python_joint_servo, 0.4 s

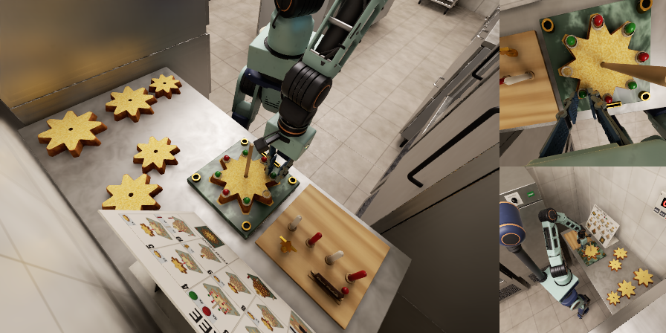R joints -54 38 -41 123 45 35 -5, 409 130 73, 0 0 -100, -26 -97 0, 23. Torso joints 432. Base. Camera 781 153 608, -55 -14 -82, -40 91 11
arm.servo_j([-0.939, 0.663, -0.720, 2.146, 0.785, 0.612, -0.090])
arm.gripper.move(0.023)
torso.move(0.432)
base.move(0.000, 0.000, 0.000)

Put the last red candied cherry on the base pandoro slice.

arm.servo_j([-0.967, 0.638, -0.753, 2.141, 0.749, 0.641, -0.057])
